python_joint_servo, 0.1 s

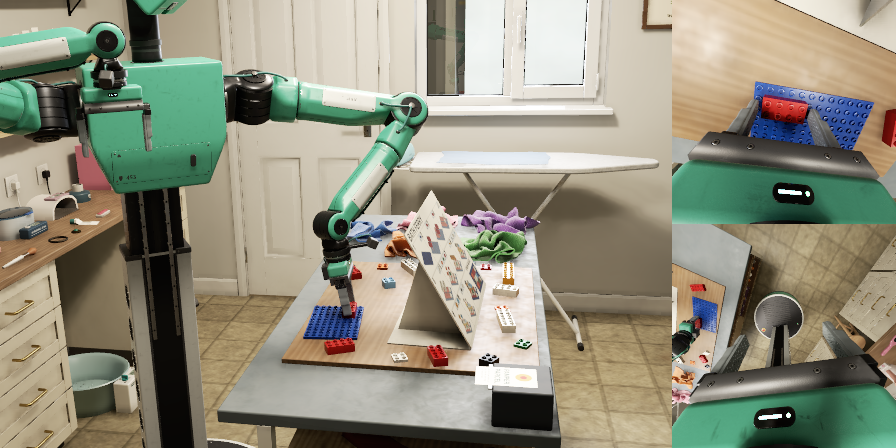R joints 111 41 -83 126 -65 97 -93, 404 -130 1347, 0 0 -100, 0 -100 0, 110. L joints 63 74 -121 126 -146 60 136, 310 399 884, 9 15 -98, 87 -49 1, 74. Torso joints 830. Base. Camera 1979 -308 1604, -89 36 -27, 39 92 -3
right.servo_j([1.929, 0.712, -1.448, 2.193, -1.140, 1.694, -1.617])
right.gripper.move(0.110)
left.servo_j([1.104, 1.298, -2.108, 2.194, -2.555, 1.043, 2.373])
left.gripper.move(0.074)
torso.move(0.830)
base.move(0.000, 0.000, 0.000)

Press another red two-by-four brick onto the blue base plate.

left.servo_j([1.120, 1.319, -2.097, 2.221, -2.535, 1.063, 2.352])
